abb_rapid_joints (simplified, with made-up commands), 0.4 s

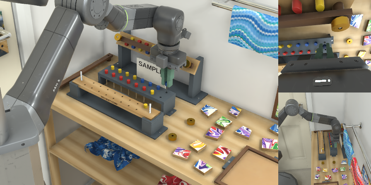R joints 59 60 49 0 71 6, 352 -613 101, 0 0 -100, -90 -43 0, 11. Torso joints 394. Camera -747 37 944, 73 -37 -57, -44 -90 1
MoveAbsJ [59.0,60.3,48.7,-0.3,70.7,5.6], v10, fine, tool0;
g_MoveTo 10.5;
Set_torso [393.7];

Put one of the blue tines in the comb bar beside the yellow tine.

MoveAbsJ [58.7,55.1,51.2,-0.3,73.5,5.8], v150, fine, tool0;
g_MoveTo 0.0;
